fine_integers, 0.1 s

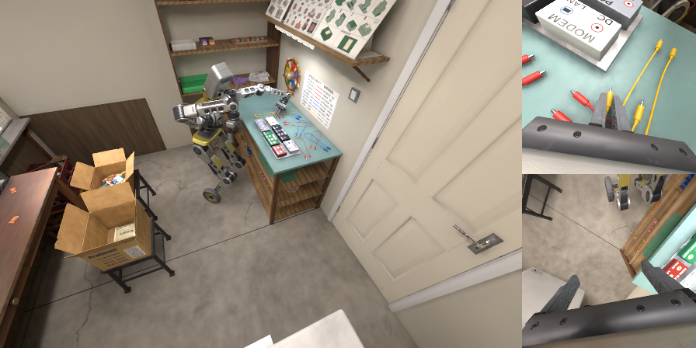R 370 -283 1109, 0 0 -100, 0 100 0, 110. L 365 521 817, -28 -60 -75, -91 42 0, 10. Base. Camera 919 -1181 1882, -26 63 -73, 92 40 2
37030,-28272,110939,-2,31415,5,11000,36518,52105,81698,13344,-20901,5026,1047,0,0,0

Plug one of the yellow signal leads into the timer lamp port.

37028,-28273,110939,-3,31415,7,11000,36550,52116,82499,13414,-20828,5109,7,0,4,-1
